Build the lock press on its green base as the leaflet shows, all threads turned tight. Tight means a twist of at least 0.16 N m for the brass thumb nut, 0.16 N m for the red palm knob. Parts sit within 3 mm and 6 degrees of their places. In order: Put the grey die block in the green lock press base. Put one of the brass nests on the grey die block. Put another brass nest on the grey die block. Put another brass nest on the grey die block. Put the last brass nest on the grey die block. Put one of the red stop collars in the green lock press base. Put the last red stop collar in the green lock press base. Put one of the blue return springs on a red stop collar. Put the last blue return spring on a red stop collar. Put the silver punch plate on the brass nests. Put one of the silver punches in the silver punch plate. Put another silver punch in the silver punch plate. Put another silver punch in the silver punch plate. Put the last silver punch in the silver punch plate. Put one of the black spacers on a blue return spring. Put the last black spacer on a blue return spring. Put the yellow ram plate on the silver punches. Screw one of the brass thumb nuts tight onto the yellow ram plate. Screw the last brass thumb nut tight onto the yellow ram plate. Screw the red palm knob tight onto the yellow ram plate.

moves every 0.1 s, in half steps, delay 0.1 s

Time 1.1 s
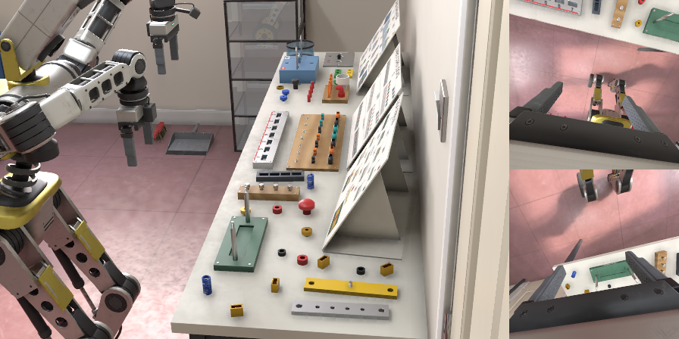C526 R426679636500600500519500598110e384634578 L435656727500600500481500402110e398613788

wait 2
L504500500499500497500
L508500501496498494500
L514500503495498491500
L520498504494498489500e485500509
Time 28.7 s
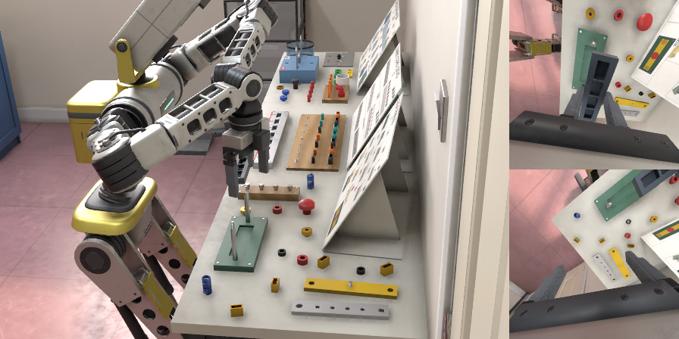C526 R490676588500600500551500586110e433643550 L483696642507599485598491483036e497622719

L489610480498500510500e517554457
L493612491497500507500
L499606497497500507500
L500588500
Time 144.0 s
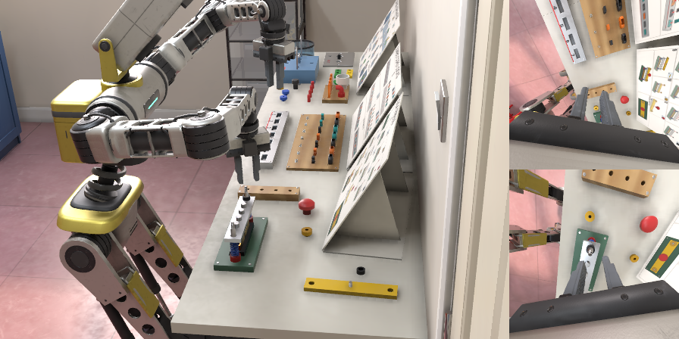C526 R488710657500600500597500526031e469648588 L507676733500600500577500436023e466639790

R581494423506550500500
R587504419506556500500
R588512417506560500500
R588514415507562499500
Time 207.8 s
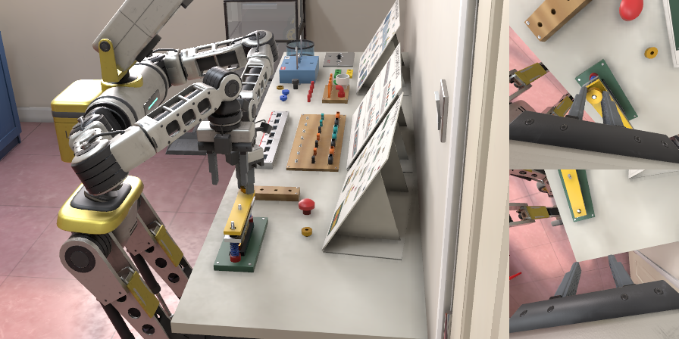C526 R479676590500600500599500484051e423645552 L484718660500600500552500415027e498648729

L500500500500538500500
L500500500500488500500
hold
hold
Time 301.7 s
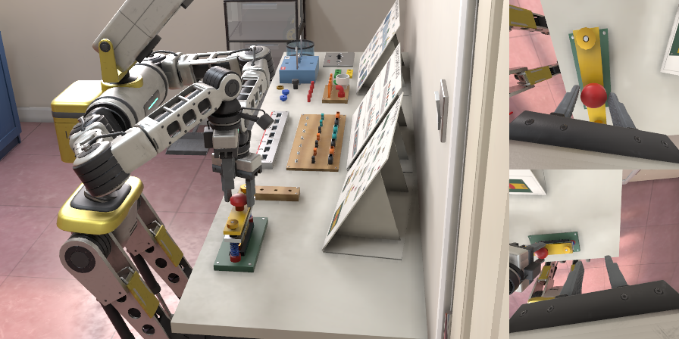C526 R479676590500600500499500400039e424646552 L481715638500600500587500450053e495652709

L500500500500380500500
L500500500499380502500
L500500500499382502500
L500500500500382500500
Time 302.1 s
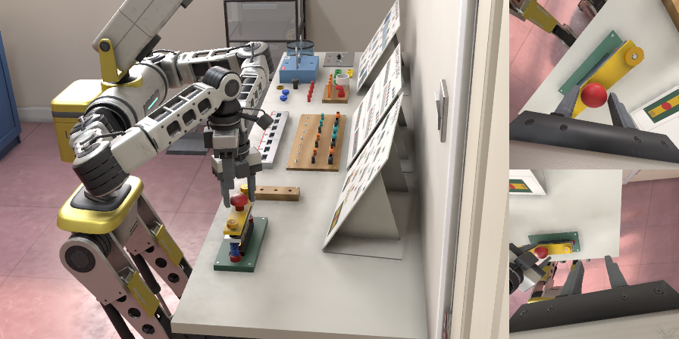C526 R479676590500600500499500400039e424645552 L481715639500600500588500547053e495649708

L500500500500380500500
L500500500500380500500
L500500500500382500500e493478495
L500500500500382500500
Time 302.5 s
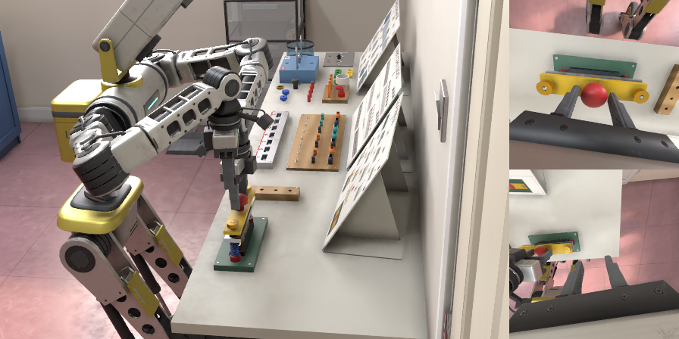C526 R479676590500600500499500400039e424645552 L481715638500600500519500598053e494646708

L500500500500380500500
L500500500500380500500
L500498500498390499500
L500500500500432500500
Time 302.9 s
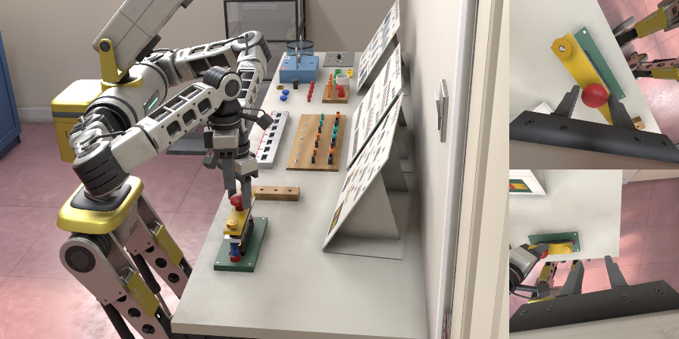C526 R479676590500600500499500400039e424645552 L481715638500600500436500576053e493642707

L500500500500476500500
L500500500500496500500
hold
L500500500500508500460
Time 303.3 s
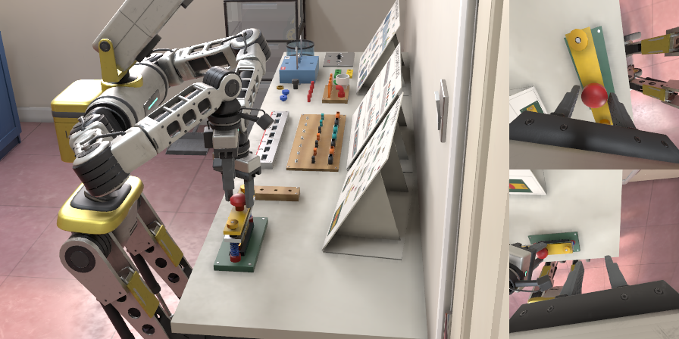C526 R479676590500600500499500400039e424645552 L481715638501600500421500562053e492640707

L500500500500550500460
L500500500500596500460
L500500500500500500490
L500502500500452500490
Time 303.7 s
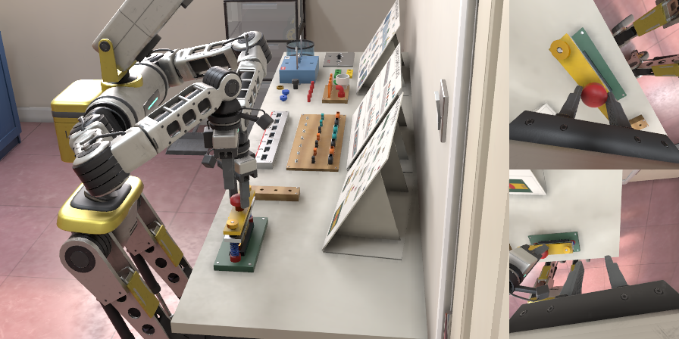C526 R479676590500600500499500400039e424645552 L481715638500600500448500585043e493642707

L500502500500478500490
L500502500500500500490
L500502500500500500490
L500502500500500500504
L500502500500516500500
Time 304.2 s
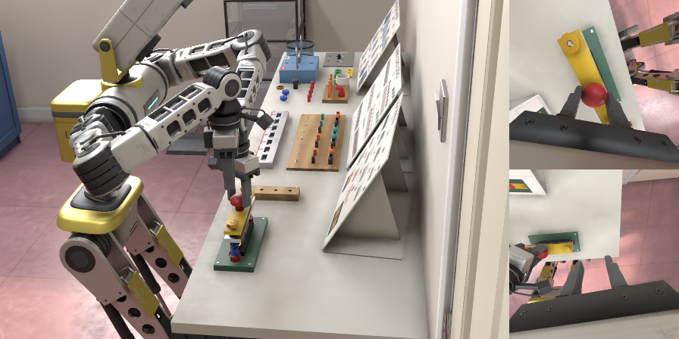C526 R479676590500600500499500400039e424645552 L481715639500600500431500572043e493641707

L500502500500540500500
L500502500500556500500
L500502500500562500500
L500502500501564498500
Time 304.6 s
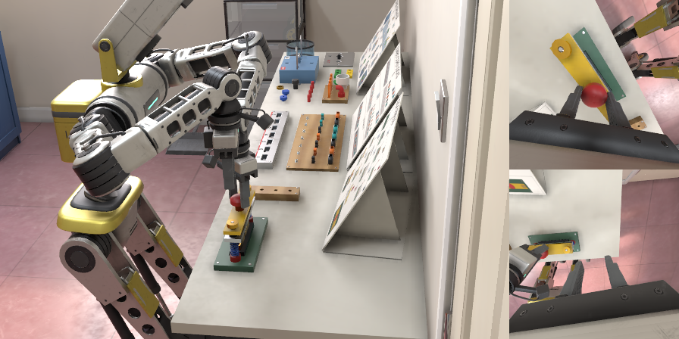C526 R479676590500600500499500400039e424645552 L481715638500600500450500587043e493642708

L500500500501564498500
L498500499500564500504
L500500500500564500511
L500500500500560500500
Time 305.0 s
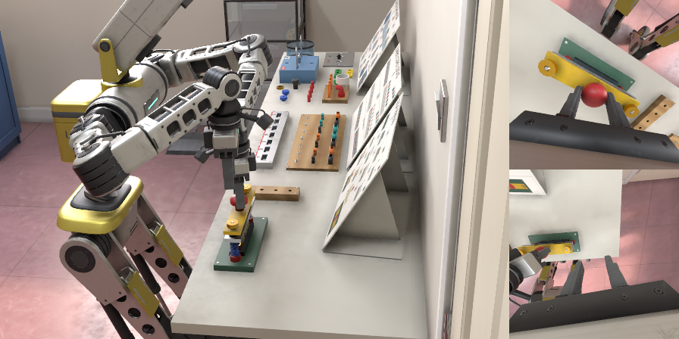C526 R479676590500600500499500400039e424645552 L481715638501600500487500599043e494644708

L500500500500552500500
L500500500500546500500
L500500500501540498500
L500500500501528498500
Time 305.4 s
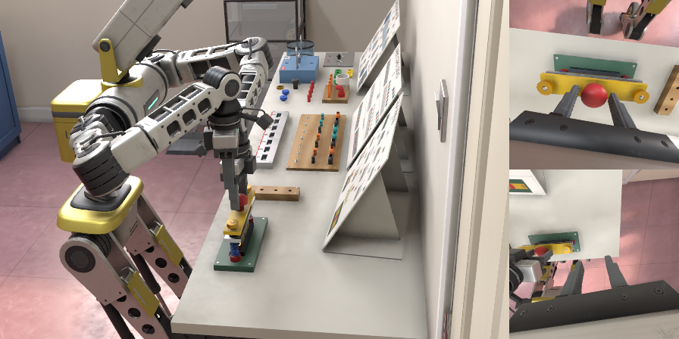C526 R479676590500600500499500400039e424645552 L481715638500600499533500594055e494646708

L500500500500512500500
L500500500
hold
hold
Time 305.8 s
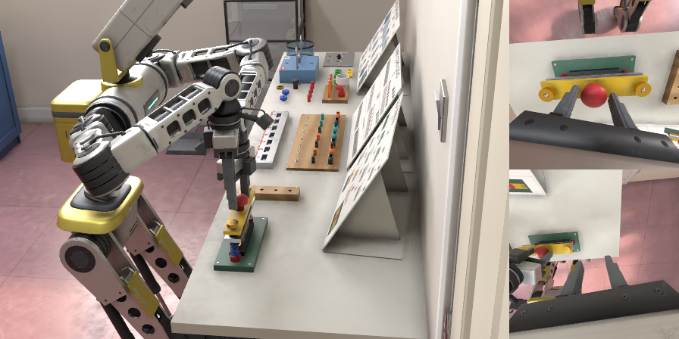C526 R479676590500600500499500400039e424645552 L481715638500600500545500589055e494646708

L500492500
L500478500
L500466500
L500462500
L498454506
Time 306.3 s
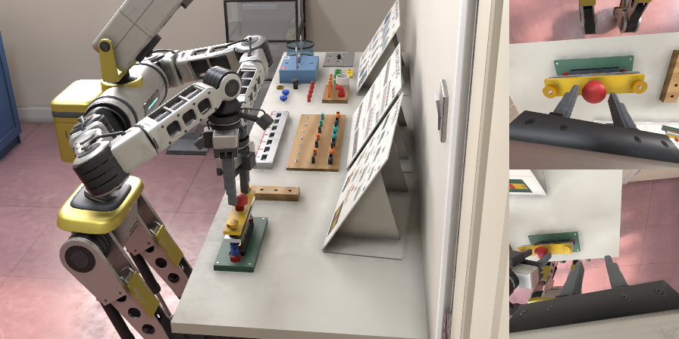C526 R479676590500600500499500400039e424645552 L481711638500600499544500590055e494644709

L491440511
L478432534
L461434560
L452450571
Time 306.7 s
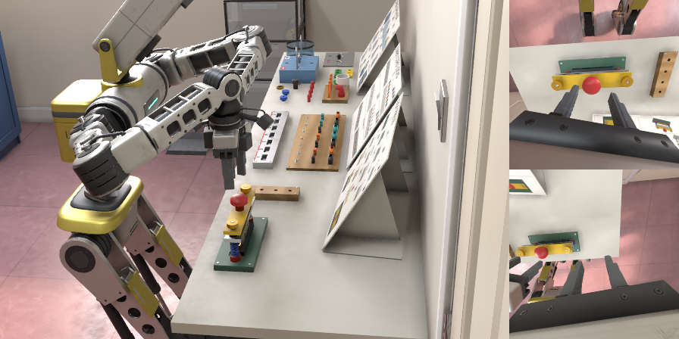C526 R479676590500600500499500400039e424645552 L478699642501600500544500590055e493638713

L452472571
L460488557
L473498539
L485500520
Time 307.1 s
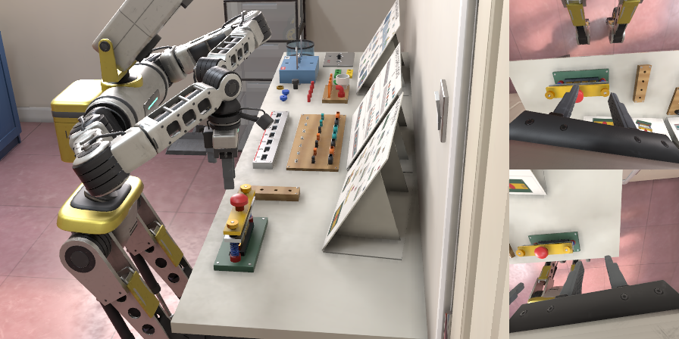C526 R479676590500600500499500400039e424645552 L469691656501600499544500590055e493632724

hold
hold
hold
hold
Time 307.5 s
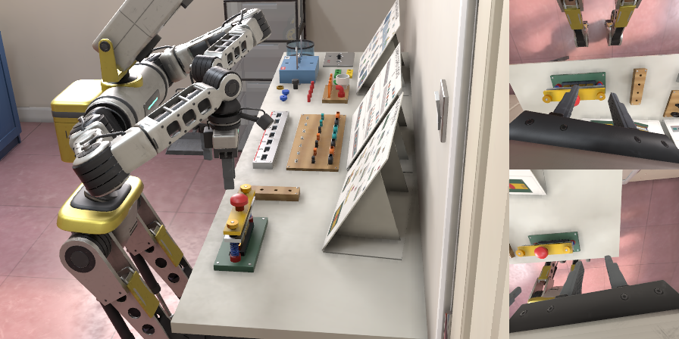C526 R479676590500600500499500400039e424645552 L467691659501600500544500590055e493632726

hold
hold
hold
hold
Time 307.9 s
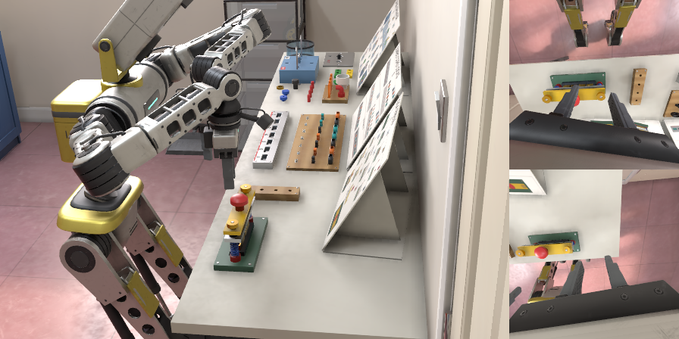C526 R479676590500600500499500400039e424645552 L467691659501600500544500590055e493632726

hold
hold
hold
hold
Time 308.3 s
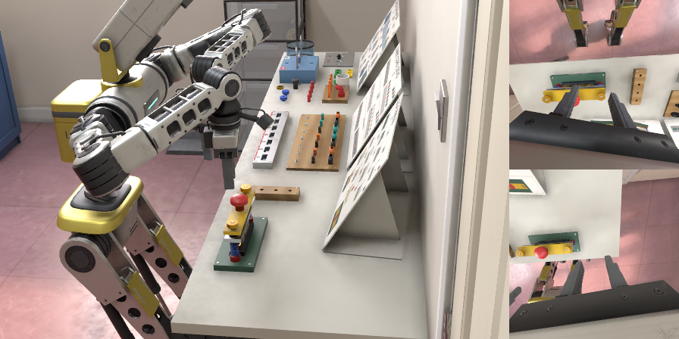C526 R479676590500600500499500400039e424645552 L467691659500600500544500590055e493632726

done
